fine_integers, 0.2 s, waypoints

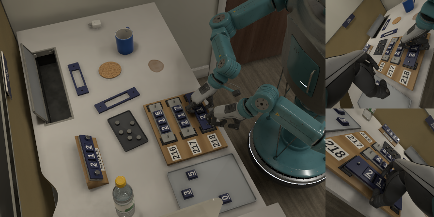R 596 4 22, 0 0 -100, 100 0 0, 26, tips 16 19 107, 17 77 108, 6 45 63. L 600 188 158, 0 0 -100, -87 49 0, 22, tips 16 -21 107, 16 -73 108, 7 -44 74. Base. Camera 1040 835 1228, -20 -58 -79, -94 33 0
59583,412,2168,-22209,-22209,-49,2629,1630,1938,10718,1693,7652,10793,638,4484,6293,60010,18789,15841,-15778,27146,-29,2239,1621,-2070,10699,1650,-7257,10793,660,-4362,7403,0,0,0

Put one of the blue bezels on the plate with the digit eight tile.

59583,409,2071,-22212,-22223,-34,1137,1630,1938,10818,1693,7552,10793,638,4434,6355,60034,18789,15827,-15779,27149,-27,2235,1626,-2079,10696,1619,-7170,10782,662,-4361,7327,18,12,0
